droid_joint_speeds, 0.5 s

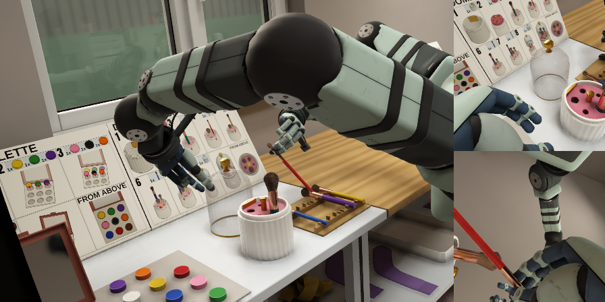R joints 125 34 22 106 -58 -38 -128, 443 -26 199, 36 84 -41, -75 52 41, 4, tips 13 30 104, 20 46 106, 6 47 105, -8 36 47. L joints 140 44 35 90 27 -56 -43, 491 201 203, -48 -35 -80, -78 59 21, 22, tips 13 -22 105, 20 -57 105, 5 -57 105, -9 -34 56. Torso joints 580. Base. Camera 91 809 469, 48 -83 -28, -88 -46 -12

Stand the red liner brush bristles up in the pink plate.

[-0.73, -0.24, 0.95, -0.81, -0.40, -0.88, -0.21, 1.00, 0.000, 0.000, 0.000, 0.000, 0.000, 0.000, 0.000, 0.000, 0.000, 0.000, 0.000, 0.000, 0.00, 0.00, 0.00, 0.01, 0.00, 0.00, 0.00, 0.73, 0.000, 0.000, 0.000, 0.000, 0.000, 0.000, 0.000, 0.000, 0.000, 0.000, 0.000, 0.000, 0.001, 0.000, 0.000, 0.000]
